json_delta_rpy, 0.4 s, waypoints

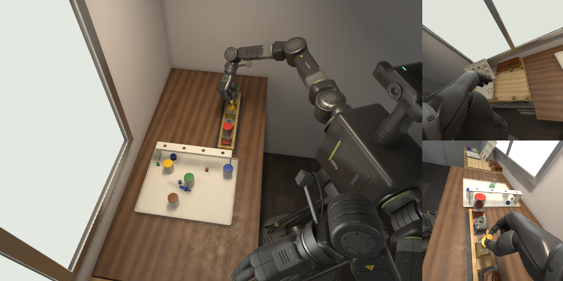R 234 -619 155, -18 29 -94, 85 53 0, 2, tips 20 35 124, 18 60 125, 6 45 63, -10 43 56, -22 42 51. L 479 234 560, 0 0 -100, -100 0 0, 96, tips 15 12 123, 21 -106 124, 4 -106 125, -13 -107 122, -28 -104 102. Base. Camera 618 339 1154, -17 -59 -79, -96 28 0

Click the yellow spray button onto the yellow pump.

{"right": {"position": {"x": -1.1, "y": 0.1, "z": -1.0}, "rotation": {"roll": 0.1, "pitch": 0.0, "yaw": -2.5}, "grip": 0.00, "thumb": {"thumb_x": 1.5, "thumb_y": 23.7, "thumb_z": -10.2}, "index": {"index_x": 1.6, "index_y": -23.7, "index_z": -11.0}, "ring": {"ring_x": -0.1, "ring_y": 0.2, "ring_z": -0.1}, "little": {"little_x": 0.3, "little_y": 0.0, "little_z": -0.1}}, "left": {"position": {"x": -1.0, "y": -0.2, "z": 0.4}, "rotation": {"roll": -0.2, "pitch": -0.1, "yaw": 0.0}}, "base": {"forward": 0.3, "left": 0.0, "turn_left": 0.0}}
